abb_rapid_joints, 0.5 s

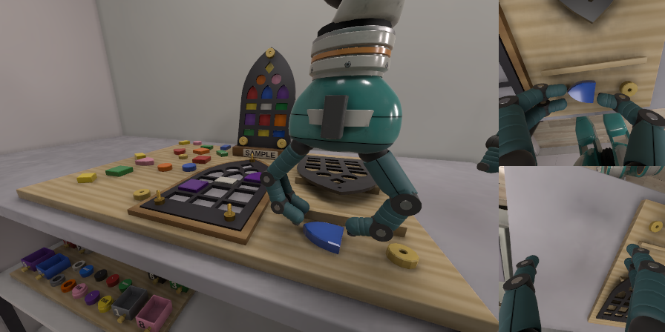R joints 134 99 -108 132 -77 77 145, 375 -299 931, 0 0 -100, 0 100 0, 126, tips 0 -75 146, 12 74 147, -12 74 147. L joints 132 28 -101 105 -75 63 -20, 374 -66 855, 0 0 -100, -47 -88 0, 39, tips 0 29 130, 12 -27 130, -12 -28 131. Torso joints 409. Base. Camera 192 5 981, 95 5 -31, 6 -100 0
T_ROB_R: MoveAbsJ [134.1,99.4,-108.2,131.7,-76.6,77.5,144.9], vmax, fine, tool0;
T_ROB_R: g_MoveTo 126.1;
T_ROB_R: Set_thumb [0.0,-74.9,145.6];
T_ROB_R: Set_index [11.5,73.6,146.7];
T_ROB_R: Set_middle [-11.5,73.6,146.7];
T_ROB_L: MoveAbsJ [131.6,28.3,-100.8,105.4,-75.5,63.0,-19.6], vmax, fine, tool0;
T_ROB_L: g_MoveTo 39.3;
T_ROB_L: Set_thumb [0.0,28.9,129.8];
T_ROB_L: Set_index [11.5,-27.4,130.3];
T_ROB_L: Set_middle [-11.5,-27.6,130.9];
Set_torso [409.0];
Set_base [0.0,0.0,0.0];

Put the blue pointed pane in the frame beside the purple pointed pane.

T_ROB_L: MoveAbsJ [130.6,27.7,-101.5,105.1,-76.8,62.2,-19.7], vmax, fine, tool0;
T_ROB_L: g_MoveTo 39.7;
T_ROB_L: Set_thumb [0.0,28.9,130.1];
T_ROB_L: Set_index [11.5,-27.5,130.3];
T_ROB_L: Set_middle [-11.5,-27.3,130.7];
